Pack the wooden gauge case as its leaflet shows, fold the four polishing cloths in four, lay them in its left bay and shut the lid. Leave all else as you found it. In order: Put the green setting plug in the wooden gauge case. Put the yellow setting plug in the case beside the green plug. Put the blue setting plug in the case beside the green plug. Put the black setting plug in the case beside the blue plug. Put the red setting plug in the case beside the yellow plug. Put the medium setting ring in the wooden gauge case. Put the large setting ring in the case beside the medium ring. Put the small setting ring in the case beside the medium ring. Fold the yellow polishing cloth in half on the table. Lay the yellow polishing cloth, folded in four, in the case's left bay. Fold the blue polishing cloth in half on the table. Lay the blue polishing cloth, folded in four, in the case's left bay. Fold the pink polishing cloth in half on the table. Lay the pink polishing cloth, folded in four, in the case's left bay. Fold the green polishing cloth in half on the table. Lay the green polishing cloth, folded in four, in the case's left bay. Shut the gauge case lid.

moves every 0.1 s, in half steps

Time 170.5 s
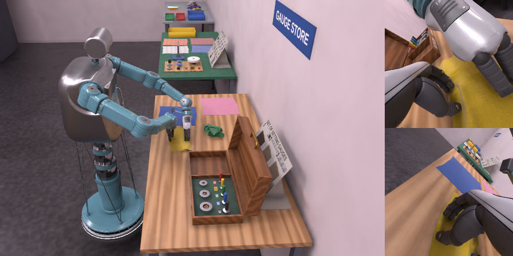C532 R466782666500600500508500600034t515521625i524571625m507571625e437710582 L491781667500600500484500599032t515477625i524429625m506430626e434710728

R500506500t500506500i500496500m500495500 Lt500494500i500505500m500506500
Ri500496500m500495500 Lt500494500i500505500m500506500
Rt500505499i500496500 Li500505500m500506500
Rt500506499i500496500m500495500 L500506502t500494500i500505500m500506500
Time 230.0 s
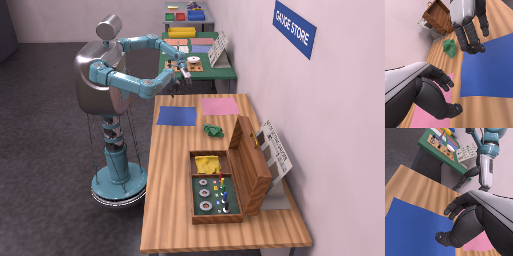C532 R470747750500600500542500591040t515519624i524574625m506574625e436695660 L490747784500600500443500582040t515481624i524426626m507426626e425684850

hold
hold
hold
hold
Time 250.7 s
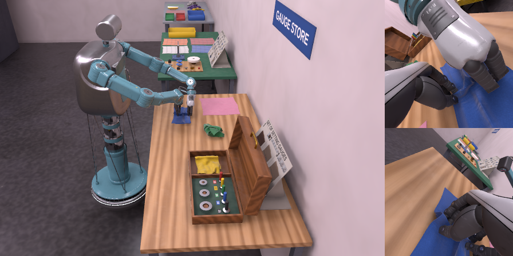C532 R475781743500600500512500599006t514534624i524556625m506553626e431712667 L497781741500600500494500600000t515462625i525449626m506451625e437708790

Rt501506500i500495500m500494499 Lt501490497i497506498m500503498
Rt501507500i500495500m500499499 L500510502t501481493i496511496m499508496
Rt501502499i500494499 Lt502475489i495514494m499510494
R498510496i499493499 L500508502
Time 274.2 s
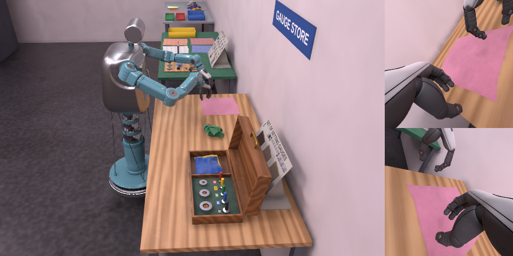C532 R526764768500600500579500561040t515519624i524575625m506574625e467724693 L530764818500600500410500543040t515481624i524426626m507426625e450723873

R558512460500534498500 L541512476500468500500
R558512460500534498500 L541512476500468498500
R558512460500534500500 L541514476502470498500
R560512460500534500500 L541512476502470500500
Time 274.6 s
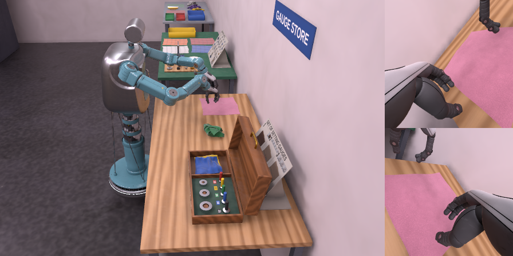C532 R536766761500600500591500542040t515519624i524575625m506574625e467724695 L537766814500600500403500524040t515481624i524426626m507426625e456724864

R560512460500534498500 L543514476500468500500
R560514460500534498500 L545516476500468500500
R558518460500534500500 L541522476500470500500
R553526464500534500500 L533528479500472500500
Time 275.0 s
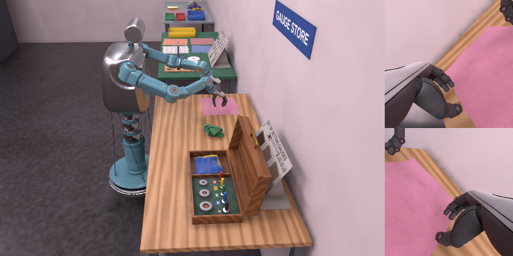C532 R550770751499600500599501516040t515519624i524575625m506574625e469722700 L547771808499600500400499499040t515481624i524426626m507426625e462724850

R537542473500524498500 L521540487500480498500
R521552487500512498500 L510550494
R508550494 L504546498
R502536500 L502534498
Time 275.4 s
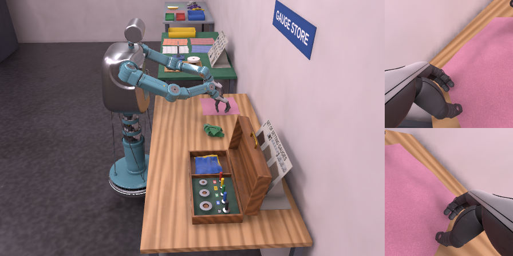C532 R554779748500600500600500507040t515519624i524575625m506574625e469723706 L550780807500600500400500493040t515481624i524426626m507426625e462726843

R500520500 L500518500
hold
R500500500
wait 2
R500502500 L500502500
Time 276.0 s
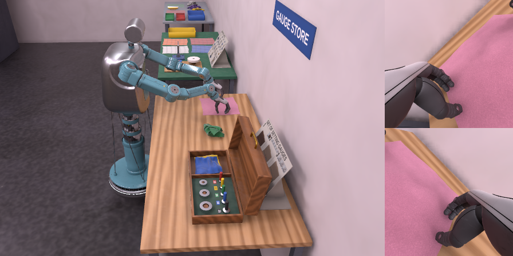C532 R554781748500600500600500507040t515519624i524575625m506574625e469724707 L549781807500600500400500493040t515481624i524426626m507426625e462727842

R500504500 L500504500
R500506500 L500506500
R500506500 L500506500
R500506500 L500508500
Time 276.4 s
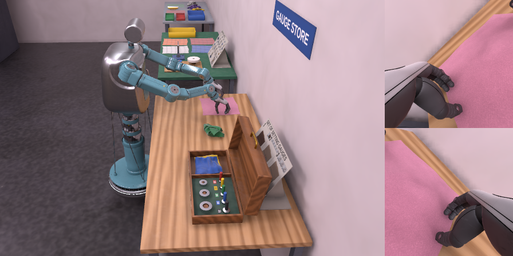C532 R554782748500600500600500507040t515519624i524575625m506574625e469724708 L550782807500600500400500493040t515481624i524426626m507426625e462727842

R500506500
R500508500
Rm500501501
Rt500505500i500496500m500496500 L498508500t500494500i500506500m500505500
hold
Ri500496500
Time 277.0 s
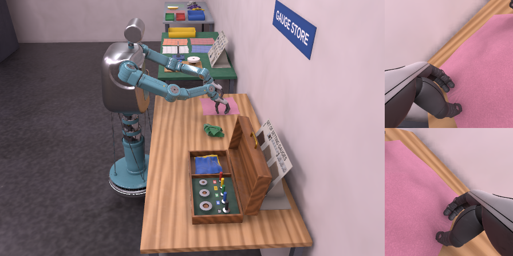C532 R554782748500600500600500507036t515521624i524572625m506571625e469724708 L549782807500600500400500493034t515478624i524429626m507429625e462728842

Rt500504500i500496500m500496500 Lt500495500i500506500m500505500
Ri500496500 Lt500495500i500506500m500505500
Rt500504500i500496500m500496500 L500510502i500506500m500505500
Ri500496500m500496500 Lt500495500i500506500m500505500
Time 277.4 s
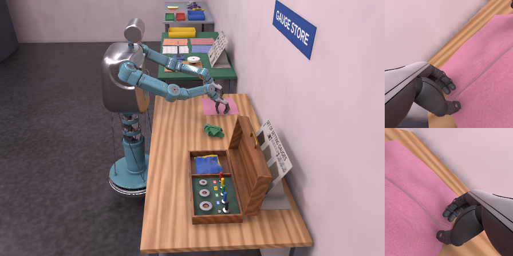C532 R554782748500600501600500507030t515523624i524568625m506567625e469724708 L549782807500600500400500493024t515474624i524435626m507435625e462728842

Rt501504500i500496500 L500510502t500495500i500506500m500505500
Rt501505500i500496500m500496501 Lt500495500i500507500m500505500
Ri500496500m500496501 Lt500495500i499507499m500505500
R500506498t500505500i500496500 L498510500t500495500i499508499m500505500
